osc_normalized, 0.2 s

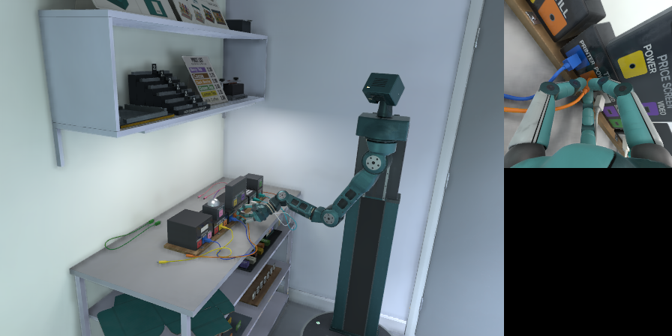R 88 -621 882, 9 -94 -32, -86 -23 45, 5, tips 0 -12 151, 8 5 150, -10 6 151. Base. Camera 1640 96 1671, -88 -37 -30, -40 92 4

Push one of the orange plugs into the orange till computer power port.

[0.004, 0.022, 0.000, 0.000, 0.000, 0.000, 0.97, 0.000, -0.157, 0.075, 0.176, 0.100, 0.113, -0.175, 0.106, 0.113, 0.000, 0.000, 0.000]
